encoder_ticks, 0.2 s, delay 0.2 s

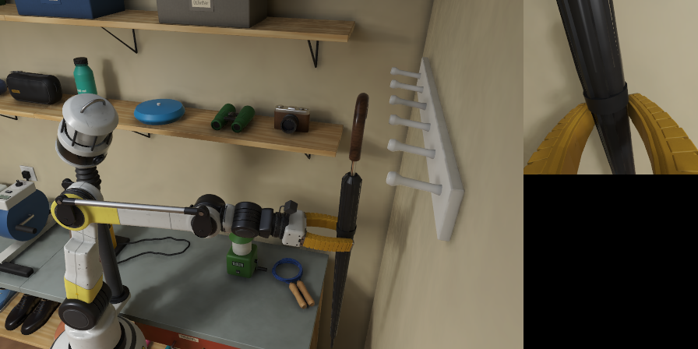R joints -8 10 90 30 10 -24, 783 132 602, 96 23 -16, 21 -97 -11, 41. Torso joints 15. Camera 790 -697 1245, -24 83 -50, 96 28 0
1954,2158,3070,2386,2165,1780,41,15

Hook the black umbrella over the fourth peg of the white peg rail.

1958,2215,3046,2413,2180,1745,31,15
